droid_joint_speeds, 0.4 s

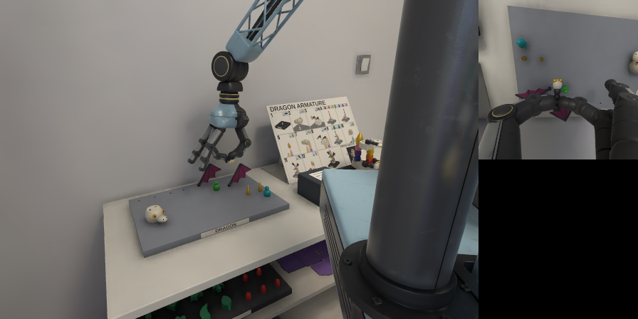R joints -18 42 34 102 -25 43 -65, 537 475 132, -5 8 -100, -61 78 9, 3, tips 0 -16 158, 30 94 176, 0 10 160, -30 107 171. Torso joints 516. Camera -233 291 409, 93 17 -34, 17 -98 -4

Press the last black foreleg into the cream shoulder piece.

[0.45, -0.17, 0.09, 0.24, 0.08, -0.03, -0.33, 1.00, 0.000, 0.006, -0.002, 0.000, 0.000, 0.000, 0.000, -0.006, -0.005, 0.000, 0.000, 0.000, 0.000]
